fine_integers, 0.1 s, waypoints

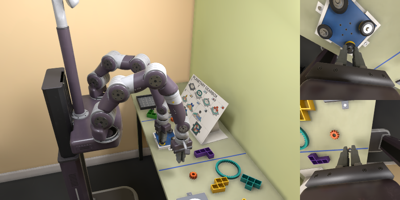R 409 -279 121, 0 0 -100, -99 -12 0, 12. L 385 -29 56, -1 1 -100, 44 -90 -1, 21. Base. Camera 67 -1142 1040, 18 83 -52, 97 -23 -2
40852,-27926,12063,-23529,20778,67,1184,38485,-2913,5609,-30516,-7008,82,2090,0,0,0

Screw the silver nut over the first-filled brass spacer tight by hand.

40877,-27905,12103,-23533,20781,59,11,38507,-2919,8545,-30517,-7027,56,2090,-4,-10,0
